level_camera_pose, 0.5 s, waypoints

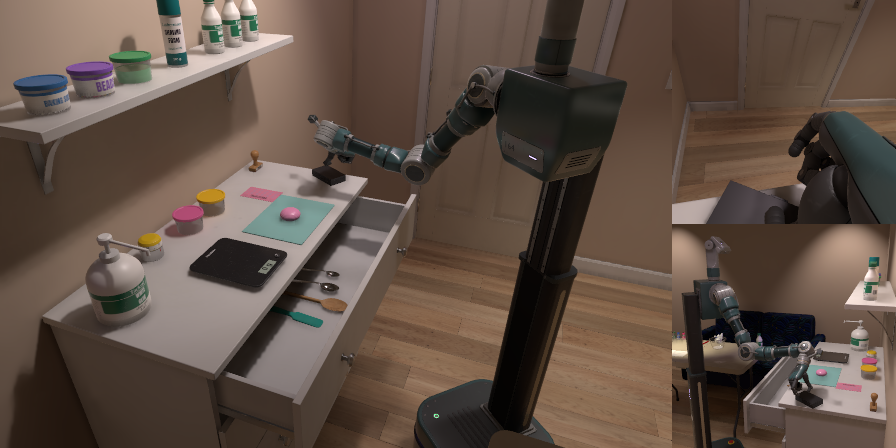R 0 724 1662, -22 90 38, 79 -7 61, 34, tips 15 13 109, 16 81 111, 6 43 74, -10 40 66, -21 39 59. Camera 1727, 0 51 86, 100 0 0
R500681665478590538579493561034t500500500i500500500m500500500r500500500l500500500

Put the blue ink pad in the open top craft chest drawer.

R498680651465583543579501562034
